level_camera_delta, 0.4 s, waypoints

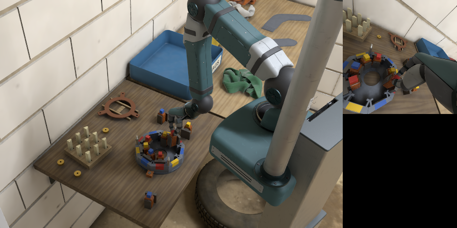R 64 1106 1081, -8 99 -12, -51 6 86, 3, tips 16 34 124, 16 58 126, 6 45 63. Base. Camera 1214, 3 68 73, 100 -5 0

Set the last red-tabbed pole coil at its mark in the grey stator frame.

R498523496505499505497t500507498i501493498m500500500 B500500500
